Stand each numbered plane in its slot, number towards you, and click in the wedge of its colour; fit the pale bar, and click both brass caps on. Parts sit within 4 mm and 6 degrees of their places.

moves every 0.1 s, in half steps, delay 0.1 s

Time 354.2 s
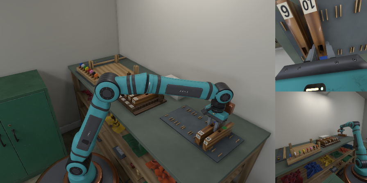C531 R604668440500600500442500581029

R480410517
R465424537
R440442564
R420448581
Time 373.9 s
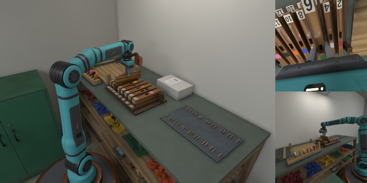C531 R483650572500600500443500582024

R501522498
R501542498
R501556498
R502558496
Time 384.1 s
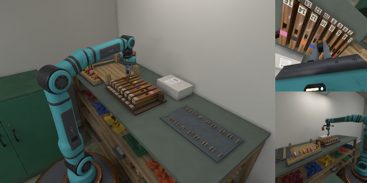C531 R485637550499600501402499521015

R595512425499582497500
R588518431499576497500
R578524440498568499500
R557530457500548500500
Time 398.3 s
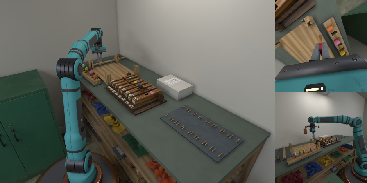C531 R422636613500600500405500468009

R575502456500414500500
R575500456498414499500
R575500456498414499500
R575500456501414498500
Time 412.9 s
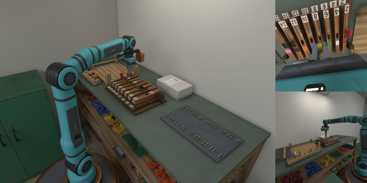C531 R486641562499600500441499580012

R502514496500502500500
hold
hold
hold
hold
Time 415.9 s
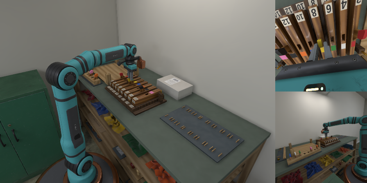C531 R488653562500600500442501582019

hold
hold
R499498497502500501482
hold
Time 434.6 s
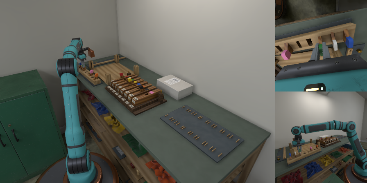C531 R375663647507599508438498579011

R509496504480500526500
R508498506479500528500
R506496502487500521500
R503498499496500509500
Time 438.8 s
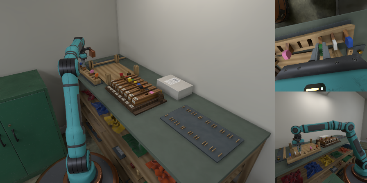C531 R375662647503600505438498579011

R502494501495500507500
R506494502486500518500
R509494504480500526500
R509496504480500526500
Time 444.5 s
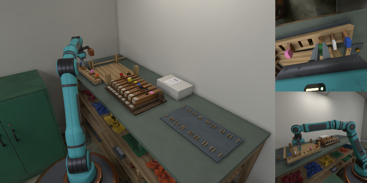C531 R374660646507599507438498578011

R508494506481500524500
R510496507480500526500
R507496503486500518500
R503492499494500508500
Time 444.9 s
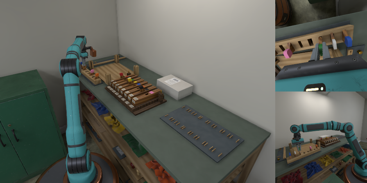C531 R376660648494600498438498579011

R496492494505500493500
R491490490514500482500
R489490489520500474500
R489492489520500474500
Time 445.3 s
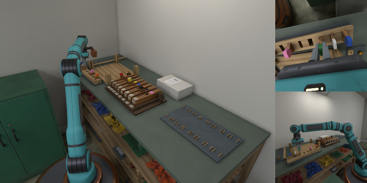C531 R376659648495600498438498579011

R491492490515498480500
R496494494506498492500
R503494499495500507500
R509492504486500518500
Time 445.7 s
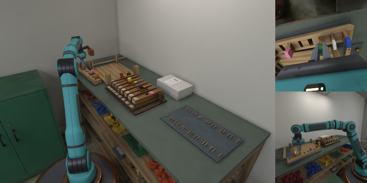C531 R374659646507599508438498578011

R510494507480500526500
R508494506480500526500
R507496503486500518500
R503492499
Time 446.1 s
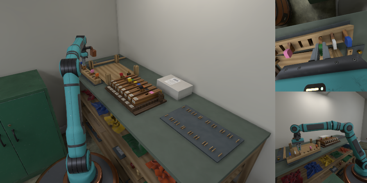C531 R376659648494600498438498579011

R496492494505500493500
R493492491514500482500
R488492488520500474500
R488492488520498474500
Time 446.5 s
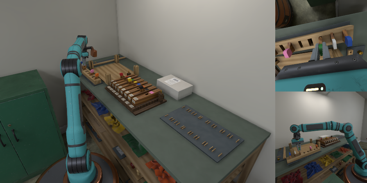C531 R376659648495600499438498579011

R491492492515498480500
R498492495506500492500
R503494499495500507500
R507492503486500518500
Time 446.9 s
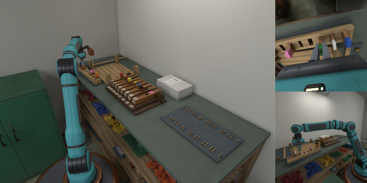C531 R374659646507599508438498578011

hold
R504494502
R499494497499500502500
hold
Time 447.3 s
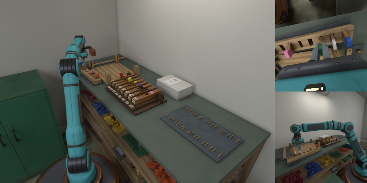C531 R376659647499600501438498578011

hold
hold
R504496500493500510500
R506496502486500518500
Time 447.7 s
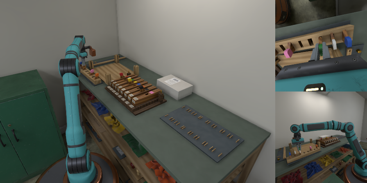C531 R375659647499600502438498579011

R507498503486500518500
R504498502494500508500
R498498495505500493500
R491496490514500482500
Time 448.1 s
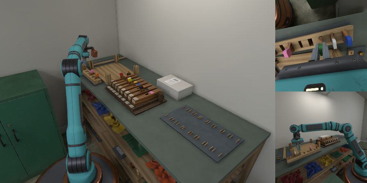C531 R376659648490599495438498579011

R488496488520498474500
R488494488520498474500
R493492491514500482500
hold
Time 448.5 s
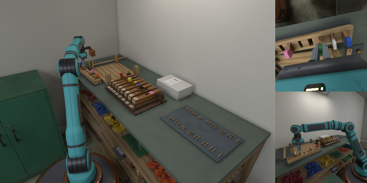C531 R375660647503600505438498578011

R503494499495500507500
R507492503486500518500
R510492507480500526500
R510494507480500526500
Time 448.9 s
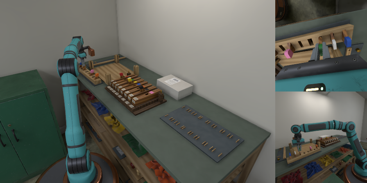C531 R375659647502600504438498578011

R506496502486500518500
R500500500
R496500494505500493500
R492498492514500482500
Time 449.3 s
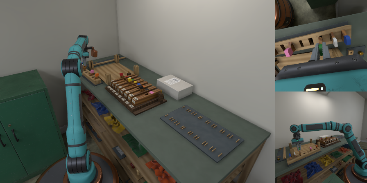C531 R376659648490599495438498579011

R489496489522500474500
R489496489523500473500
R492496492515500480500
hold
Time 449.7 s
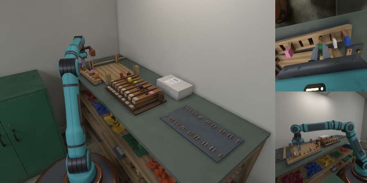C531 R375659647503600505438498579011

R502498501495500507500
R507496503488500517500
R507496503488500517500
hold
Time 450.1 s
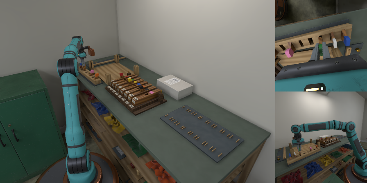C531 R375659647503600505438498579011

R499496497497500503500
hold
hold
R499480497
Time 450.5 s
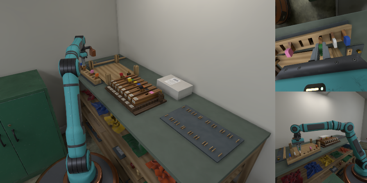C531 R375659647499600501438498579011

R502458494500496500500
R519432482500484500500
R541416465499466502500
R568418447497444503500
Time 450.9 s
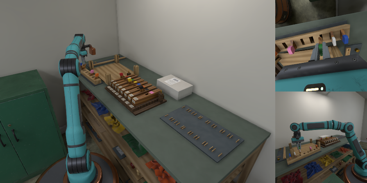C531 R376654647499600501436498577011

R588430431497426503500
R600450423495416502500
R603462418495412502500
R603470418494412499500
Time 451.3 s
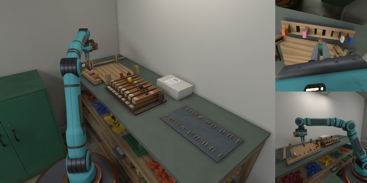C531 R390641636497600498411498546011

R604476418494412499500
R605480421494412498500
R606482419494410498500
R606484419494410498500
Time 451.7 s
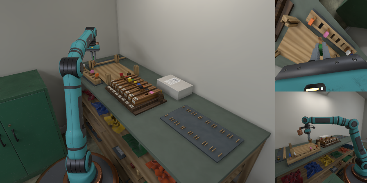C531 R409637623499600494400498493011

R606484419494410498500
R607484422495412496500
R607484422496412494500
R607482422496412494500
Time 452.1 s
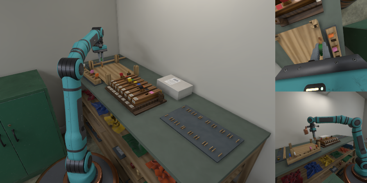C531 R428635609504600492419499442011

R607482422496410494500
R606486424498410495500
R606488424499412493500
R606490425501412494500
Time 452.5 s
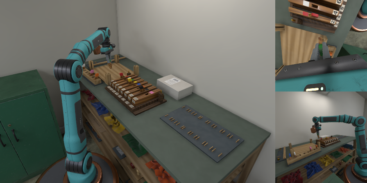C531 R447633596511599494461499408011

R606496425501412492500
R606504425501410492500
R603514427501412492500
R594532432501420494500
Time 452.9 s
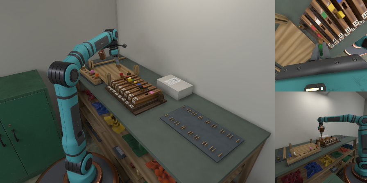C531 R466632583516599503514500401011

R581550443502432494500
R554556460502452496500
R529550478502474496500
R510532491501490498500
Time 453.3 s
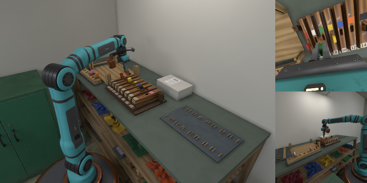C531 R481640572516598511555500416011

R502514496
hold
hold
hold
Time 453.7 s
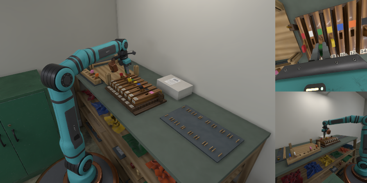C531 R482644571516598512558500419011

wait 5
R497516497499500502500
R495534496
R497548497
R497548497
R499546497
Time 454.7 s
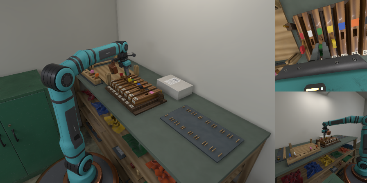C531 R482649571516598511558500419011

R499540497
R499532497
R499520497
R499510497
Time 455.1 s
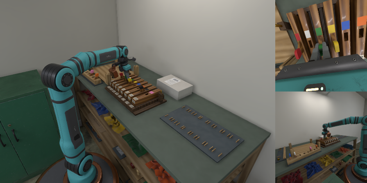C531 R482657571516598511558500419011

hold
hold
R499502497499500502510
R499502497499500502507
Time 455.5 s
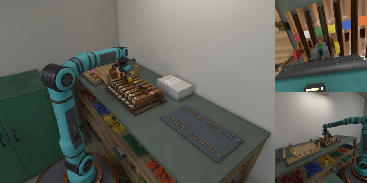C531 R482658571516598512558500419011

hold
hold
R501486498497500503500
R502470501491500511500
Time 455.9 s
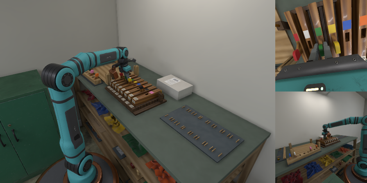C531 R482659571515598511558500419018

R506454502485500520500
R507448505483500525500
R506456502486500522500
R502472501
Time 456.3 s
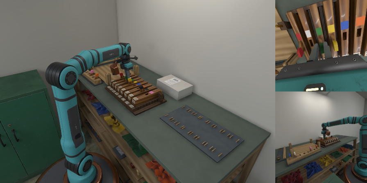C531 R483653572506600504558500419018

R499486497496500505500
hold
R501498498500500500483
hold
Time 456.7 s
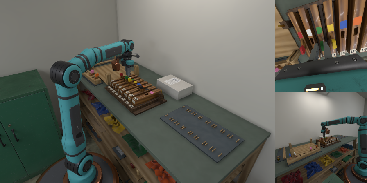C531 R483649572500600500558500419018

hold
hold
R499502497
R499512497
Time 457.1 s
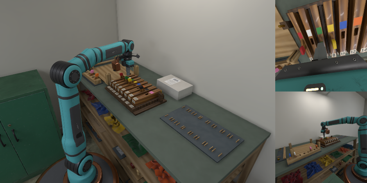C531 R483650572500600500558500419000

R499520497
R499524497
R499524497
R500530496
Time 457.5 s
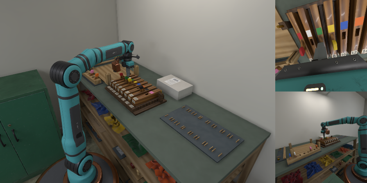C531 R483651572500600501558501419000

R500532496
hold
hold
R499516497
R499496497
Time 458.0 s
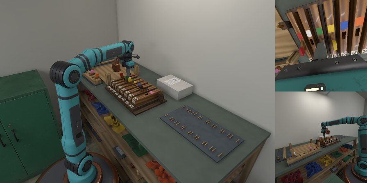C531 R483651572500600501558501419000

R496466498
R490434502499500497524
R466422518
R439434541500500500500
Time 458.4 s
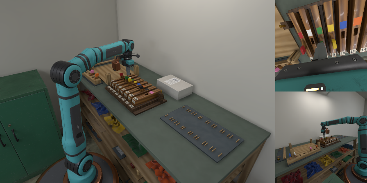C531 R483647573500600500558500419000

R414460563
R401478575
R393492578500498500500
R391498577
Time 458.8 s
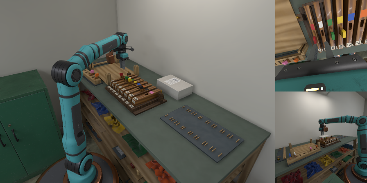C531 R470638582500600500558500419024

R391502577
R393506578
R392508580502498501500
R392510580
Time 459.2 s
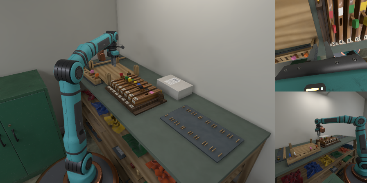C531 R451639596501600499559499419024

R392508580
R393508578
R393508578
R393510578501498503500
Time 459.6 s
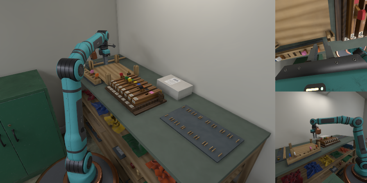C531 R432641611501600499559499420024

R393508578
R392508580
R392508580502498501500
R393510578
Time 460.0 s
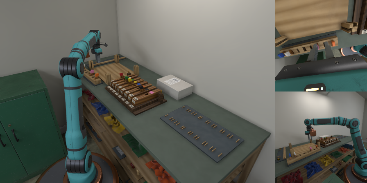C531 R413643625500600499560500420024

R393510578
R394510576
R393514578500498500500
R394516576
